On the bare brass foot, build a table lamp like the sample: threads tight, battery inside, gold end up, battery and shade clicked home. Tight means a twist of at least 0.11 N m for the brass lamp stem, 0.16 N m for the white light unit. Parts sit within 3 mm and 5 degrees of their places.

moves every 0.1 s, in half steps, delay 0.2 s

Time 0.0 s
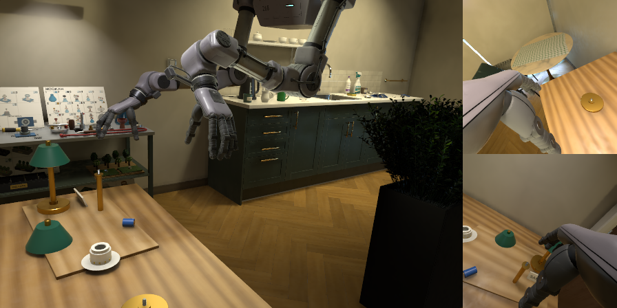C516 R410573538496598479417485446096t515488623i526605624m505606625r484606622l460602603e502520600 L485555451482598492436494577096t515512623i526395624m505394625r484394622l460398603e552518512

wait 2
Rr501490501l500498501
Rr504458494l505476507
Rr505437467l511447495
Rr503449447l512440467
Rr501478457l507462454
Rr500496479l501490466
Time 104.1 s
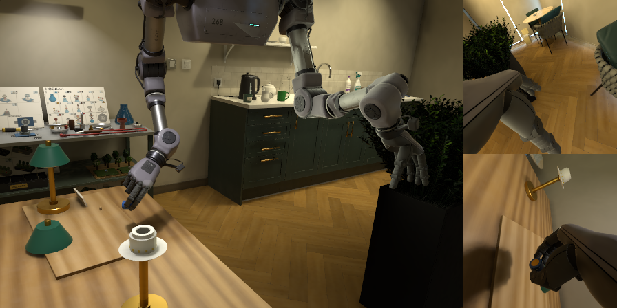C516 R432613494450586490501489401021t515529624i522565625m505564625r488543556l472540551e429518576 L616573460505598482414494450096t515512623i526395624m505394625r484394622l460398603e566536535

R524446421463524469500t500511497l500501500
R525448419464524467500t500512496i500494498m500495498
R525448417466526464500t501514496i499493498m500494498
R525452417468526464500m500493498
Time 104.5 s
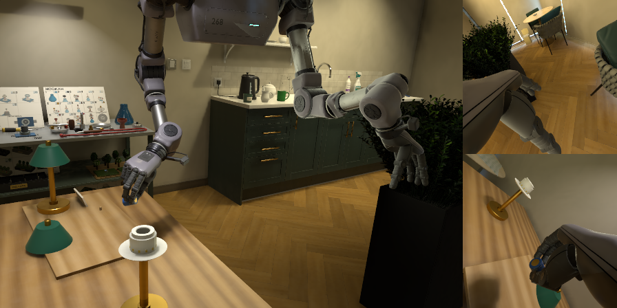C516 R438601477467591473478465409021t515529624i522565625m505564625r488543556l472540551e429520574 L616573461505598481414494450096t515512623i526395624m505394625r484394622l460398603e566536535

R525454417470524464500t502514496
R527456414471524461500
R527458414471524461500
R527460414473524461500
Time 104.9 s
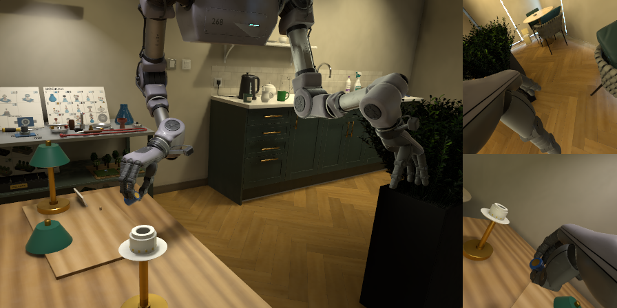C516 R445589456488588454448456427020t514529624i522565625m505564625r488543556l472541551e433528564 L616573460505598481414495450096t515512623i526395624m505394625r484394622l460398603e566536535

R527462414477522458500
R527466414478522456500
R526470413478522456500
R529474408480520455500
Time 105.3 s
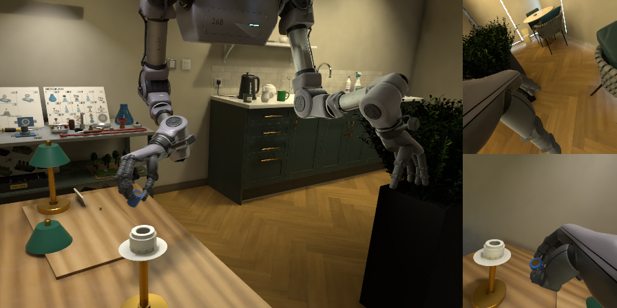C516 R450582439504581441426462444020t514529624i522565625m505564625r488543556l472541551e436534556 L616573460505598481414495450096t515512623i526395624m505394625r484394622l460398603e566536535

R530480410482518455500
R527490416484516456500
R523500427488514462500
R517508447492510471500
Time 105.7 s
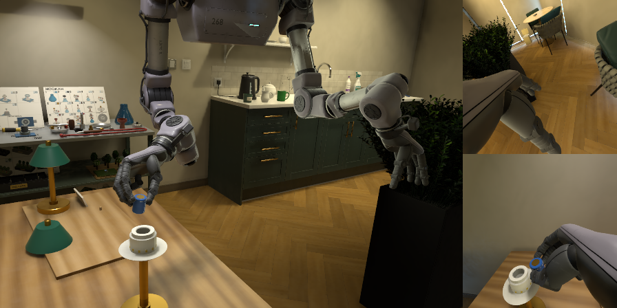C516 R457576419520567428410484460020t514529624i522565625m505564625r488543556l472541551e441540540 L616573460505598481414495450096t515512623i526395624m505394625r484394622l460398603e566536535

R511512467494506481500
R503510485
R499504496500500498500t502512497m500494497
Rt502509498i500495499m500495498
